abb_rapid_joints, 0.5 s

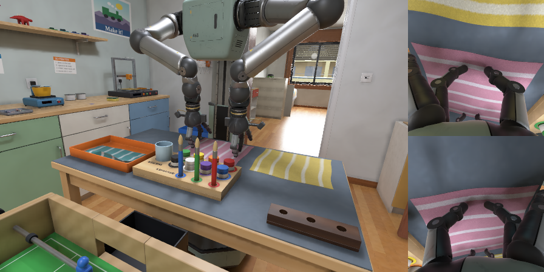R joints 70 -9 -112 80 -70 -9 -9, 329 107 22, -14 -2 -99, -98 -15 15, 30, tips 0 -24 144, 23 102 129, 0 23 147, -23 103 129. L joints 76 59 -123 117 -55 -19 -28, 300 300 21, -14 -2 -99, 97 17 -15, 30, tips 0 25 145, 23 -102 129, 0 -23 147, -23 -103 129. Torso joints 848. Base. Camera 1027 662 318, -77 -56 -29, -59 80 2
T_ROB_R: MoveAbsJ [69.6,-9.3,-111.7,80.3,-69.6,-8.7,-8.5], vmax, fine, tool0;
T_ROB_R: g_MoveTo 29.7;
T_ROB_R: Set_thumb [0.0,-24.5,144.4];
T_ROB_R: Set_index [23.0,102.5,129.3];
T_ROB_R: Set_middle [0.0,22.9,146.7];
T_ROB_R: Set_ring [-23.0,102.9,128.7];
T_ROB_L: MoveAbsJ [75.7,58.9,-122.9,116.9,-55.2,-18.5,-27.6], vmax, fine, tool0;
T_ROB_L: g_MoveTo 30.2;
T_ROB_L: Set_thumb [0.0,24.6,144.5];
T_ROB_L: Set_index [23.0,-102.4,129.2];
T_ROB_L: Set_middle [0.0,-23.2,146.6];
T_ROB_L: Set_ring [-23.0,-102.5,129.0];
Set_torso [848.2];
Set_base [0.0,0.0,0.0];

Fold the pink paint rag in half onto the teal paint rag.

T_ROB_R: MoveAbsJ [69.1,-9.1,-111.7,81.8,-69.8,-9.4,-7.3], vmax, fine, tool0;
T_ROB_R: g_MoveTo 30.7;
T_ROB_R: Set_thumb [0.0,-25.6,144.6];
T_ROB_R: Set_index [23.0,102.2,129.5];
T_ROB_R: Set_middle [0.0,23.1,146.6];
T_ROB_R: Set_ring [-23.0,103.0,129.2];
T_ROB_L: MoveAbsJ [75.1,59.4,-123.2,118.1,-54.9,-19.6,-27.3], vmax, fine, tool0;
T_ROB_L: Set_thumb [0.0,24.4,145.5];
T_ROB_L: Set_index [23.0,-102.4,128.8];
T_ROB_L: Set_middle [0.0,-23.3,146.6];
T_ROB_L: Set_ring [-23.0,-102.4,128.9];
